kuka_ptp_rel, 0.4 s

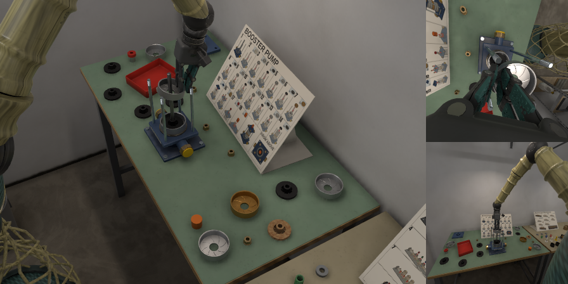R joints 140 12 -2 105 -2 -46 -58, 686 -300 223, -18 14 -97, -76 61 23, 11. Torso joints 705. Base. Camera -225 -954 1112, 60 36 -71, 52 -86 0

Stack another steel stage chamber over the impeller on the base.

PTP_REL {A1 -6.50, A2 0.82, A3 0.82, A4 -0.68, A5 -0.60, A6 5.72, A7 -0.25}
GRIP(0.0)
